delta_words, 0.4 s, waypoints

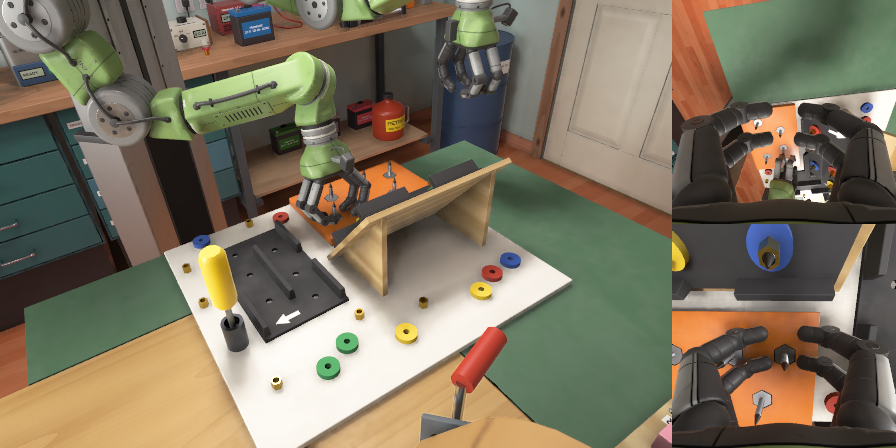R -30 495 701, 15 97 -22, -84 0 -54, 28, tips 18 -23 132, 18 21 130, -18 22 131, -18 -22 130. L 218 325 836, 1 100 0, 38 0 -92, 24, tips 18 21 130, 18 -19 130, -18 -19 130, -18 19 130. Base. Camera 529, -4 59 81, 100 7 0

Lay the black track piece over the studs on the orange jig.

R right 1 up 40 near 2 open 2t500500499i500502500m500501500r500499500 L left 10 down 4 near 7 ccw 3 open 3t500501501i500498501m500498501r500502501 B500500500
